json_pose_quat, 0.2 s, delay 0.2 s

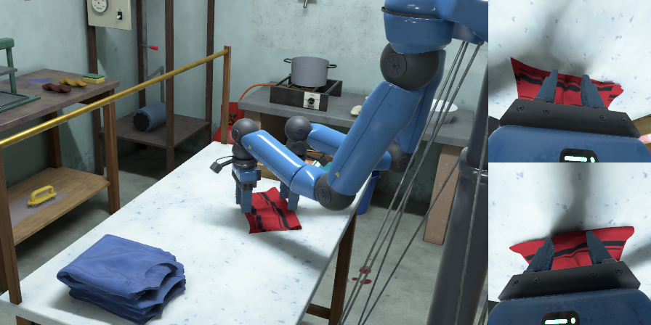R 382 -48 32, 4 3 -100, -61 79 0, 63. L 490 38 32, -2 -2 -100, 61 -79 0, 45. Base. Camera -20 1340 759, 34 -86 -39, -92 -39 5
{"right": {"position": [0.382, -0.048, 0.032], "rotation": [0.023, -0.324, 0.946, 0.006], "gripper": 0.063}, "left": {"position": [0.490, 0.038, 0.032], "rotation": [0.004, 0.946, 0.325, -0.012], "gripper": 0.045}, "base": [0.000, 0.000, 0.000]}

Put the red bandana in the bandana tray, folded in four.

{"left": {"position": [0.492, 0.039, 0.030], "rotation": [0.005, 0.946, 0.325, -0.008]}}
